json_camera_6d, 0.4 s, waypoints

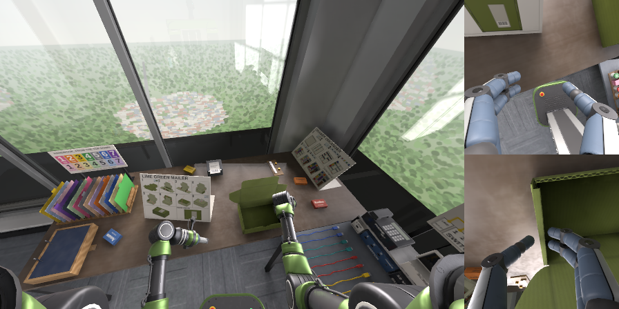R 293 333 942, -8 53 84, -99 9 -15, 21, tips 0 -20 145, 12 18 147, -12 18 147. L -171 419 776, 15 48 87, 97 11 -23, 67, tips 0 42 145, 12 -41 147, -12 -41 147. Base. Camera 973, 0 -73 -69
{"right": {"position": [0.293, 0.333, 0.942], "rotation": [0.152, 0.841, -0.520, -0.985, 0.087, -0.149], "gripper": 0.021, "thumb": [0.000, -0.020, 0.145], "index": [0.012, 0.018, 0.147], "middle": [-0.012, 0.018, 0.147]}, "left": {"position": [-0.171, 0.419, 0.776], "rotation": [0.207, -0.871, 0.445, 0.967, 0.115, -0.225], "gripper": 0.067, "thumb": [0.000, 0.042, 0.145], "index": [0.012, -0.041, 0.147], "middle": [-0.012, -0.041, 0.147]}, "base": [0.000, 0.000, 0.000]}

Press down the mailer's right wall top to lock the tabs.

{"right": {"position": [0.276, 0.316, 0.927], "rotation": [0.063, 0.808, -0.585, -0.875, -0.237, -0.421], "gripper": 0.007, "thumb": [0.000, -0.014, 0.146], "index": [0.012, 0.010, 0.147], "middle": [-0.012, 0.008, 0.147]}, "left": {"position": [-0.171, 0.419, 0.777], "rotation": [0.207, -0.871, 0.445, 0.967, 0.115, -0.225], "gripper": 0.067, "thumb": [0.000, 0.042, 0.145], "index": [0.012, -0.042, 0.147], "middle": [-0.012, -0.041, 0.147]}, "base": [0.000, 0.000, 0.000]}
